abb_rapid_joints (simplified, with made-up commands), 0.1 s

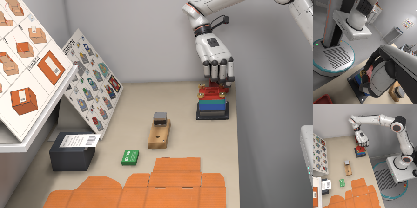R joints 41 32 83 -31 128 154, 438 -278 883, -2 4 -100, -46 88 5, 7, tips 20 46 155, 25 84 157, 9 64 89, -14 61 80, -32 59 72. Torso joints 405. Base. Camera 423 1433 1677, 13 -89 -44, -99 -11 -9
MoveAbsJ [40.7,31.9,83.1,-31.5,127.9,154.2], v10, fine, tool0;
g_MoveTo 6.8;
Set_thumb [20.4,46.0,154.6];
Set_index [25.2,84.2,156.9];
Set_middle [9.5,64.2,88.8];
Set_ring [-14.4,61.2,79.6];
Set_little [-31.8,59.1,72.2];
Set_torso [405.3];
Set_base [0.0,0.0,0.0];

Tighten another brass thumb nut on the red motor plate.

MoveAbsJ [41.0,31.9,83.3,-30.8,127.4,154.9], v30, fine, tool0;
g_MoveTo 0.0;
Set_thumb [27.9,62.6,147.1];
Set_index [28.2,69.7,149.5];
Set_middle [9.5,64.2,88.7];
Set_ring [-14.6,61.3,80.1];
Set_little [-31.0,59.1,72.5];
Set_base [0.1,0.0,0.0];
